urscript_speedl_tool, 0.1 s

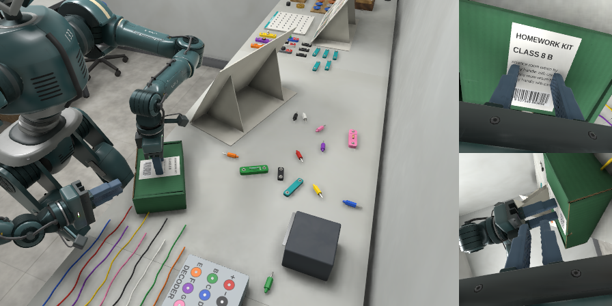R -282 640 566, 74 9 67, -11 99 0, 14. L -199 682 691, 2 100 0, 12 0 -99, 43. Base. Camera 1558, 0 68 73, 100 0 0

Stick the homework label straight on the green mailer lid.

speedl(in_tool([0.001, -0.001, 0.004, 0.00, 0.00, 0.00]), a=5) # right
rq_move(222) # right
speedl(in_tool([-0.099, -0.002, -0.042, 0.00, 0.00, 0.00]), a=5) # left
rq_move(156) # left
set_base([0.000, 0.000, 0.00])
